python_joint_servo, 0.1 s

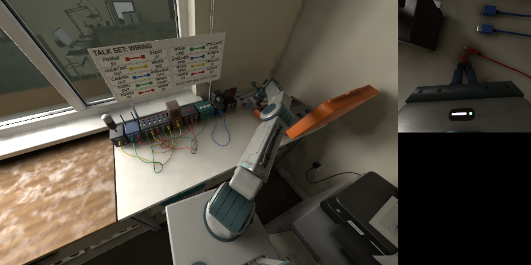R joints 57 71 39 39 -14 66 -66, 642 -470 25, 38 18 -91, 43 -90 0, 10. Torso joints 409. Base. Camera -1 124 638, 62 -21 -75, -32 -95 0
arm.servo_j([1.001, 1.242, 0.674, 0.683, -0.242, 1.152, -1.159])
arm.gripper.move(0.010)
torso.move(0.409)
base.move(0.000, 0.000, 0.000)

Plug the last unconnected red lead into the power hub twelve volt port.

arm.servo_j([1.059, 1.067, 0.668, 0.949, -0.248, 0.976, -0.873])
arm.gripper.move(0.000)
